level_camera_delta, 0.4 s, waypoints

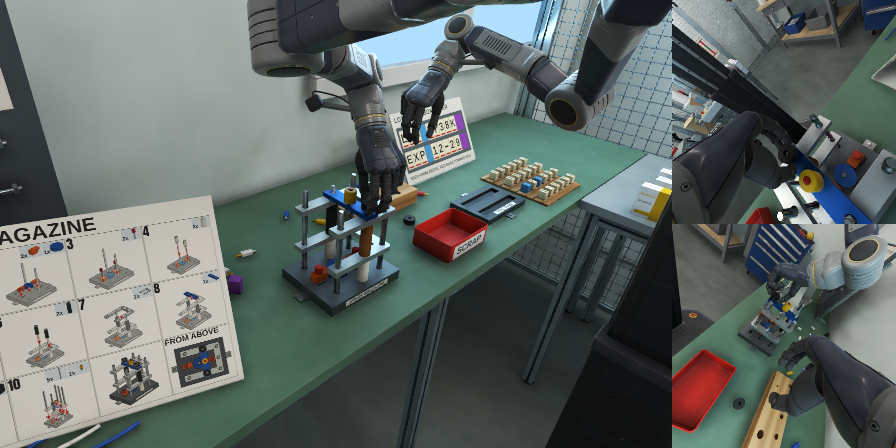R 214 355 997, -1 100 -1, -74 -1 -68, 43, tips 15 18 124, 23 75 125, 6 76 125, -10 40 66, -22 39 59. L 84 404 752, 1 100 0, -35 0 94, 28, tips 15 -25 124, 24 -68 125, 7 -67 126, -10 -40 66, -21 -39 60. Base. Camera 608, 3 52 86, 100 -5 0

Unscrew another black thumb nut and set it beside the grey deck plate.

R499500499t500500500i500500500m500501500r500501500l500500499 L499501499500503500480t503475492i499512497m499512495r500500495l501500497 B500500500
